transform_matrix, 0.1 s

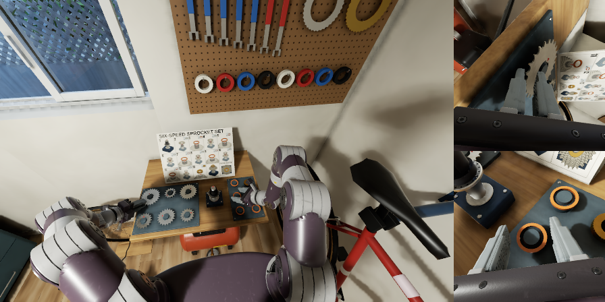R 475 -137 35, 55 56 -62, 72 -70 1, 57. L 504 365 23, 63 -52 -58, 44 -37 82, 16. Base. Camera 23 -11 846, 69 -10 -71, -15 -99 0
right matrix: 0.429 0.715 0.552 0.475 0.447 -0.699 0.559 -0.137 0.785 0.007 -0.619 0.035; gripper: 0.057
left matrix: 0.644 0.439 0.627 0.504 0.765 -0.374 -0.523 0.365 0.005 0.817 -0.577 0.023; gripper: 0.016
base: 0.000 0.000 0.000

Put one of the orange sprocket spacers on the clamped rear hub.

right matrix: 0.429 0.715 0.552 0.476 0.447 -0.699 0.558 -0.135 0.785 0.007 -0.619 0.032
left matrix: 0.644 0.438 0.627 0.507 0.765 -0.374 -0.524 0.363 0.005 0.817 -0.576 0.024; gripper: 0.015
